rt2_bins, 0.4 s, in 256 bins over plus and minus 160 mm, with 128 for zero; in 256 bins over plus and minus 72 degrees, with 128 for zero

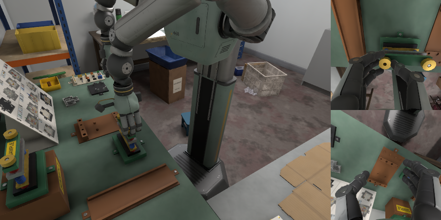R 379 -190 209, -2 4 -100, -34 94 4, 79, tips 0 -49 145, 23 47 147, 0 48 147, -23 47 147. L 491 84 141, 1 4 -100, -25 -97 -5, 22, tips 0 19 145, 23 -11 144, 0 -21 147, -23 -11 144. Base. Camera 750 564 600, -54 -61 -58, -75 66 0

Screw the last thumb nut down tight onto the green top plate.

0 128 128 128 128 128 128 94 128 128 128 128 128 128 128 128 128 128 128 128 127 128 128 128 129 40 240 128 134 131 128 127 129 128 123 130 128 127 129 128 128 128
